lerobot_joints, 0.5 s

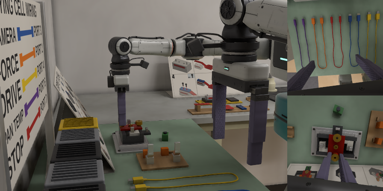R joints 87 34 -82 62 85 -95 -154, 591 -277 84, 0 -1 -100, -4 100 -1, 23. L joints 103 58 -84 120 -75 101 -107, 373 240 181, 0 0 -100, 17 -99 0, 128. Torso joints 327. Base. Camera 596 852 420, -7 -97 -21, -100 8 -2
{"right_j1.pos": 87.4, "right_j2.pos": 34.1, "right_j3.pos": -82.5, "right_j4.pos": 62.4, "right_j5.pos": 85.0, "right_j6.pos": -94.6, "right_j7.pos": -154.4, "right_grip.pos": 18, "left_j1.pos": 103.4, "left_j2.pos": 58.3, "left_j3.pos": -83.9, "left_j4.pos": 119.8, "left_j5.pos": -75.0, "left_j6.pos": 101.3, "left_j7.pos": -106.7, "left_grip.pos": 100, "t1.pos": 326.6, "forward.pos": 0.0, "left.pos": 0.0, "turn_left.pos": 0.0}

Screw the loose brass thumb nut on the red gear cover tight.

{"right_j1.pos": 86.9, "right_j2.pos": 34.0, "right_j3.pos": -82.1, "right_j4.pos": 62.2, "right_j5.pos": 84.7, "right_j6.pos": -94.6, "right_j7.pos": -129.7, "right_grip.pos": 11, "left_j1.pos": 103.1, "left_j2.pos": 58.3, "left_j3.pos": -84.1, "left_j4.pos": 120.0, "left_j5.pos": -75.3, "left_j6.pos": 101.0, "left_j7.pos": -106.7, "left_grip.pos": 100, "t1.pos": 329.3, "forward.pos": 0.0, "left.pos": 0.0, "turn_left.pos": 0.0}
